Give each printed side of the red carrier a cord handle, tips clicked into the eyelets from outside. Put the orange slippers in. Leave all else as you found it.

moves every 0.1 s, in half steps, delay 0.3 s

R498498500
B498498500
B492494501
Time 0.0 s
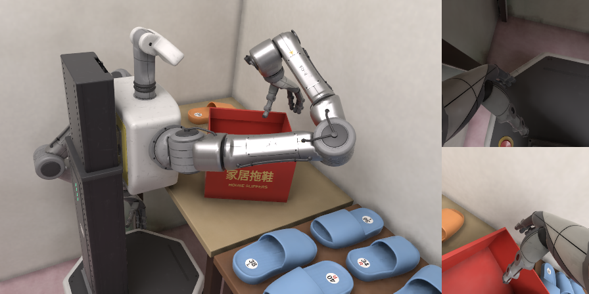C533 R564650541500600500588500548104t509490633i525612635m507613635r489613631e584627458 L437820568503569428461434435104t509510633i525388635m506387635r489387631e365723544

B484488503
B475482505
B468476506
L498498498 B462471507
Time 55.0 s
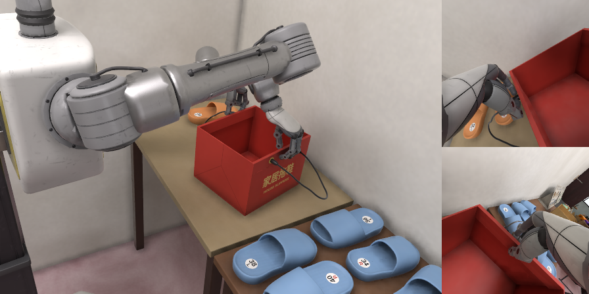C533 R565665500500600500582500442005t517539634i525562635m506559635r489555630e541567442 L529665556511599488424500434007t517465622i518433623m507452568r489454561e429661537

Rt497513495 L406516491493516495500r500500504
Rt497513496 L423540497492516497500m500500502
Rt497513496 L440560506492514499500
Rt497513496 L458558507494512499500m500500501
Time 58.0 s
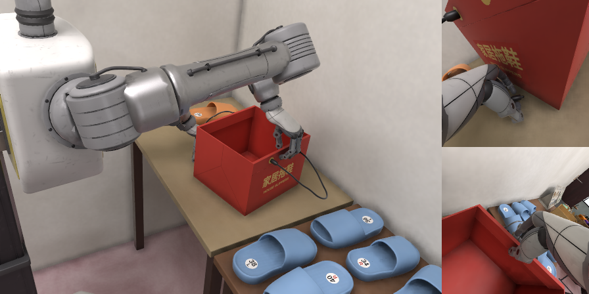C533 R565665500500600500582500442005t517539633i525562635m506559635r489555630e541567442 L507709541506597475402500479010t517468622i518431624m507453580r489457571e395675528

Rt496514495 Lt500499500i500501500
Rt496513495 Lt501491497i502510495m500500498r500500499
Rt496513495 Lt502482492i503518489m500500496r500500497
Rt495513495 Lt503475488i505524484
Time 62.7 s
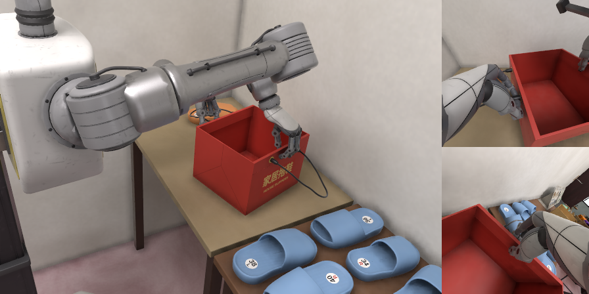C533 R563664501500600500582500443008t517541633i527567636m507563636r489559632e540567443 L509667537540585465433500425003t517464622i519438624m507451568r489453560e403677519

R500442462t499496501i500500499m500502500r500504500 L487450516500502502500t498511501i498488500m500502508r500503507
R502456439t499495501i500501500m500503500r500507500 L502426523503506509500t498512501i498488500m500502508r500503507
R503472421t499494500i500503500m500505500r500508500 L519418530506510513500t498511502i499490500m500500506r500501506
R506484404t499491500i499508500m500509500r500510500e520462426 L535440544508512513500t498511505i499490503m500500504
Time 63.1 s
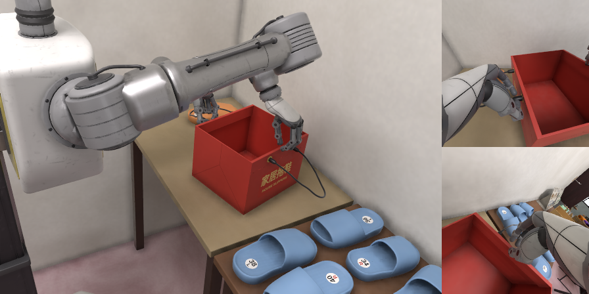C533 R563655500500600500582500443015t516537633i526569636m506566635r489563632e540561440 L507664539540585465433501425008t517467621i519433623m507452569r489454561e403677521

R506488391t498489500i499510500m500510500r500511500 L547472560508514513500t497512508i499490507m500500503r500500503
R503490383t498489500i500510500m500510500r500511500 L554490576510514514500t497514510i500491509
R501490381t498489500i500510500m500511500r500511500 L559498585510512514500i500491508
R503490383t498489500i500510500m500511500r500511500 L562504589510510514500t498511503i500490505
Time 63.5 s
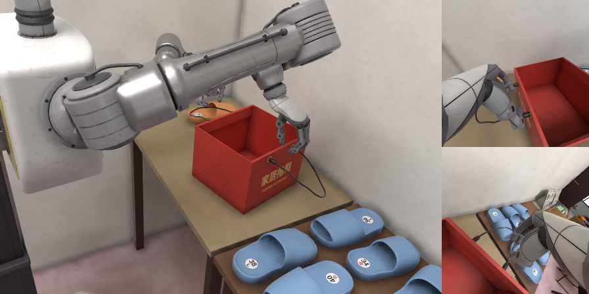C533 R564649484500600500582500443028t515529634i525573635m507573635r488573632e544551427 L510650546531589466429498430030t514482624i517418624m507453578r489456570e415668535

R505492383i500508500m500508500r500508500 L562510591510510512500t499508500i500490502
R505492381 L561520587511510510500t498509500i500490501
R503492397e496486412 L556532580511510510500t498509499i500490499
R500494441e495492455 L551548573513510510500t499507499i501492498
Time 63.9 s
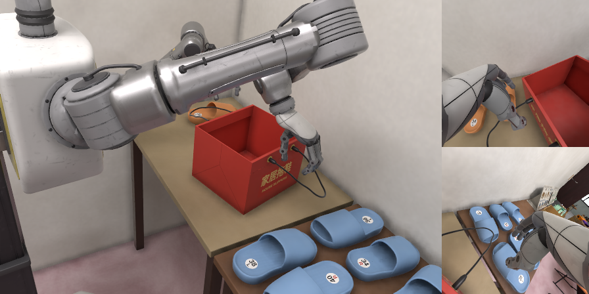C533 R565646460500600501582500443056t513515634i525587635m507587635r488587632e548545405 L523650564517593469423493437052t511497634i516404635m507453580r489457571e425655548

R497498481e499498492 L547562573513510510500t499504499
L545578570513510510500
L544586564513510510500i500499500
R498498500500500500500 L543588560513510510500
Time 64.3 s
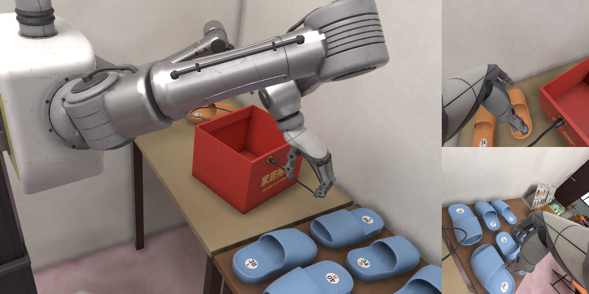C533 R566645440500600501582501443064t512511634i525591635m507591635r488591632e547542387 L535657582505596474418489443070t509508633i516391635m507453580r489457571e435642554

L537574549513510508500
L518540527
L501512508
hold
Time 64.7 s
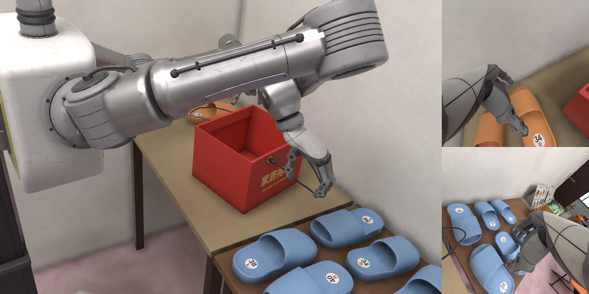C533 R566645440500600500582500443064t512511634i525591635m507591635r488591632e547541387 L545674596494598480415484450073t509510633i517388634m507453580r489457571e448631553

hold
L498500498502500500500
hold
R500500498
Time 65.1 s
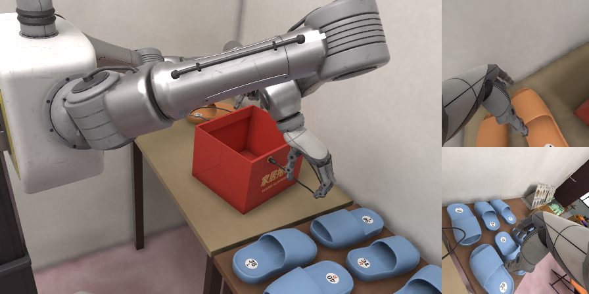C533 R566645440500600500582500443064t512511634i525591635m507591635r488591632e547541387 L547680600492598483414485451073t509510633i517388634m507453580r489457571e453627552

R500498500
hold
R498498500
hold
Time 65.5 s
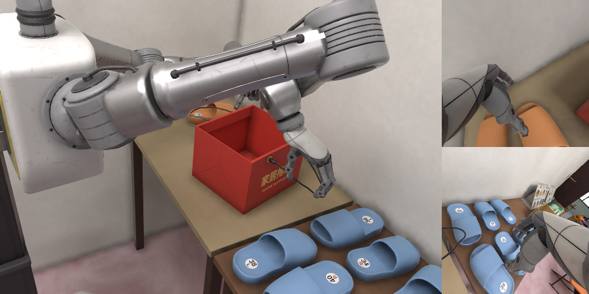C533 R566645440500600500582500443064t512511634i525591635m507591635r488591632e547541387 L547680600492598484414485451073t509510633i517388634m507453580r489457571e453627551

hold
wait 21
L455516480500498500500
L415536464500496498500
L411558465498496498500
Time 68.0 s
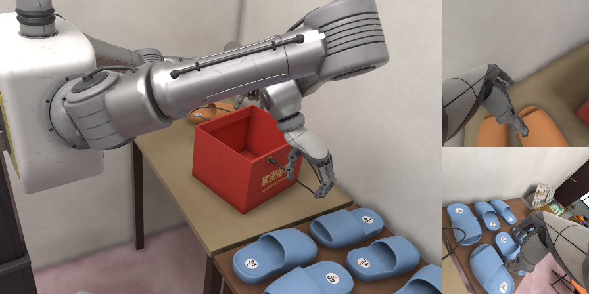C533 R566645440500600500582500443064t512511634i525591635m507591635r488591632e547541387 L547680600492598484414485451073t509510633i517388634m507453580r489457571e453627551

L434566473t501496501i500507502
L466564482498498502500t501492501i499510502
L489550492t502490501i500512501
L498526498t502490500i500511500
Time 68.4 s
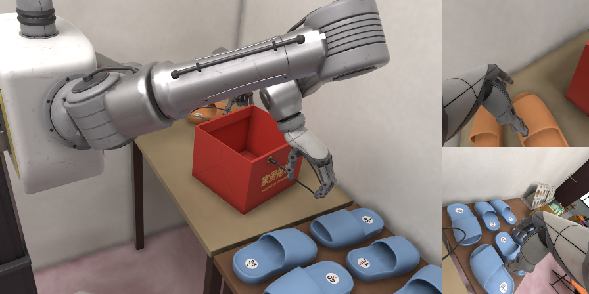C533 R566645440500600500582500443064t512511634i525591635m507591635r488591632e547541387 L535687595493599485415486449073t509510633i517388634m507453580r489457571e437643552

L498508498t500502500i500507498
L496504499t500496501i500501501r500500499
L496504499t500489502i500505502m500500497r500500497
L498502500t501482501i501509502
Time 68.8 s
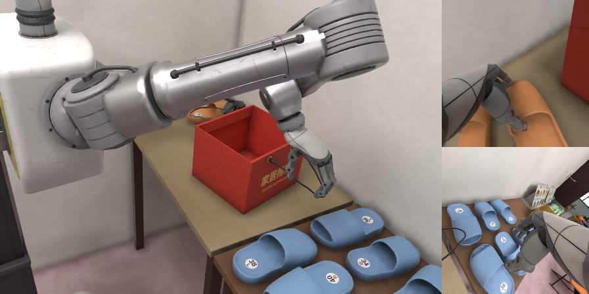C533 R567646440500600500582500443064t512511634i525591635m507591635r488591632e547542387 L531698593493598484415485449058t510502634i516401636m507453580r489457571e433648550

L498504498t500486501i501511501m500500496r500500497
Lt499488501i500513501m500500497r500500497
Lt499490501m500500497r500500497
L498504500t499489501m500500497r500500497
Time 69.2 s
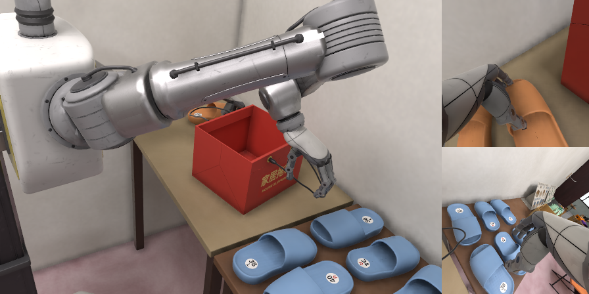C533 R566645440500600500582500443064t512511634i525591635m507591635r488591632e547541387 L530698593493598484415485449056t510499634i516401636m507453577r489457569e433648550

Lt499489500m500500497r500499497
L498500500t499489500m500500497r500499497
L505478505t499490500i501510500m500500497r500499497
L512450512t499491501i501510500m500499497
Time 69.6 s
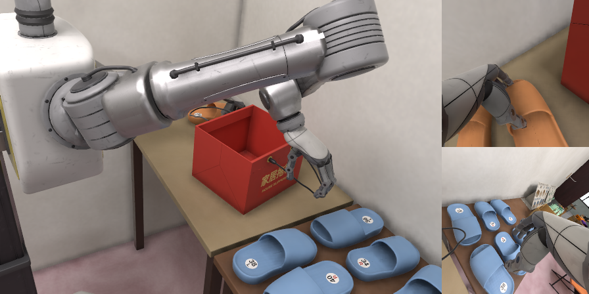C533 R566645440500600500582500443064t512511634i525591635m507591635r488591632e547542387 L531698593493598484415486449053t511498634i516403637m507453573r489456565e433648550

L514420512t499489500i501512499r500499498
L509400510500498502500t499487500i500513500m500499498r500498499
L505384507500496502500t499487500m500499499
L505374505500496500500t498489500
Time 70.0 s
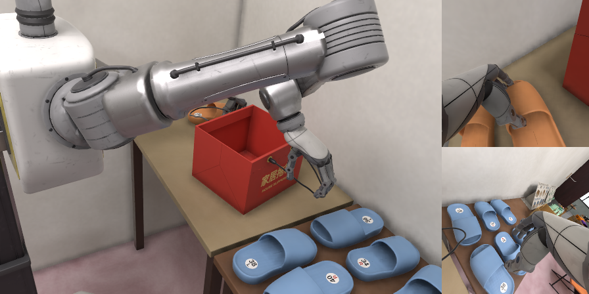C533 R566646440500600500582500443064t512511634i525591635m507591635r488591632e547542387 L532694595493598484415485449051t511496634i517404636m507453569r489455561e435646551

L506374503500494500500t498490500e522444526
L506376501t498490500
L508386489498496502500t498490500
L511402471498494502500t498490500i501511500
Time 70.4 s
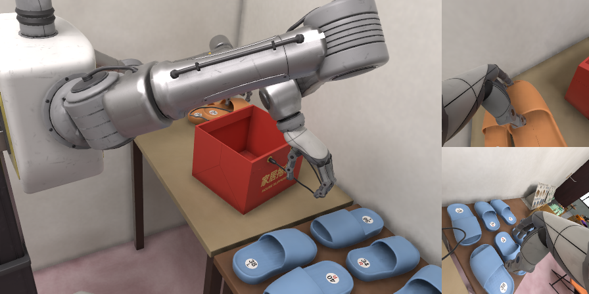C533 R566645440500600500582500443064t512511634i525591635m507591635r488591632e547541387 L534671597493598484417485447049t511494634i516406636m507452568r489453560e438638556

L517426448500494500500t498490500
L520450426500496500500t498487499i501513499
L524472405500496502500t498487499
L526488389498494502500t498488499
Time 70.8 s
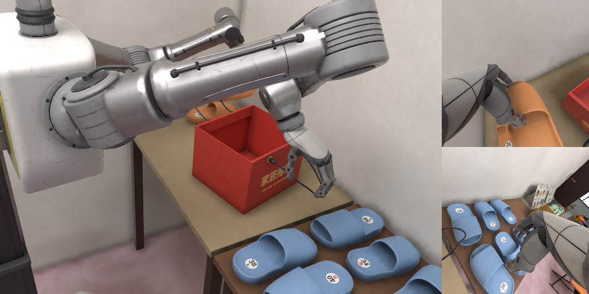C533 R566645440500600500582500443064t512511634i525591635m507591635r488591632e547541387 L536647594494598483419485443048t511493634i516407636m507451568r489453560e443628559

L530496381498494502500t497489500i500512500
L530500379500496502500t497490500
L530498379500496500500t497490500
L528498379500494500500t497490500
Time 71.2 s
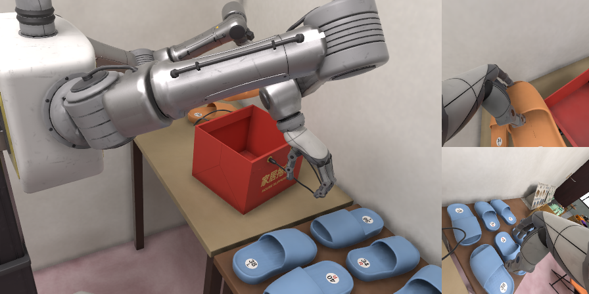C533 R566645440500600500582500443064t512511634i525591635m507591635r488591632e547541387 L542640575495598483421485440045t512491634i517408636m507451568r489453560e449630554

L528498379t497490500e541506446
L528498379498496502500t497490499e536490463
L530498379498494500500t497490499i501511499e533472483
L526498391t497488499i501513498e531460495
